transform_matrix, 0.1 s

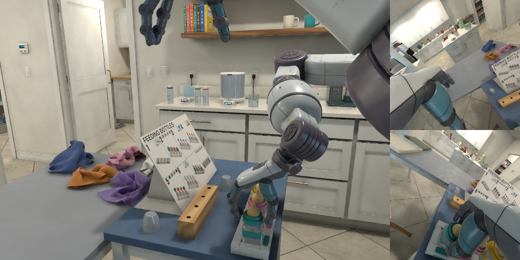R 599 41 103, -1 -2 -100, 98 -19 0, 63, tips 21 16 153, 30 100 155, 6 99 154. L 715 213 569, 0 0 -100, -100 0 0, 119, tips 22 14 152, 30 -130 154, 6 -130 154. Base. Camera 529 785 535, 29 -93 -25, -96 -29 -2
right matrix: 0.192 0.981 -0.006 0.599 0.981 -0.193 -0.020 0.041 -0.021 -0.002 -1.000 0.103; gripper: 0.063; thumb: 0.021 0.016 0.153; index: 0.030 0.100 0.155; middle: 0.006 0.099 0.154
left matrix: 0.001 -1.000 0.000 0.715 -1.000 -0.001 -0.001 0.213 0.001 0.000 -1.000 0.569; gripper: 0.119; thumb: 0.022 0.014 0.152; index: 0.030 -0.130 0.154; middle: 0.006 -0.130 0.154
base: 0.000 0.000 0.000

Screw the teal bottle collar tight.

right matrix: -0.257 0.966 -0.002 0.597 0.966 0.257 -0.002 0.041 -0.001 -0.003 -1.000 0.105; index: 0.030 0.099 0.155
left matrix: 0.001 -1.000 -0.001 0.715 -1.000 -0.001 0.000 0.213 0.000 0.001 -1.000 0.568
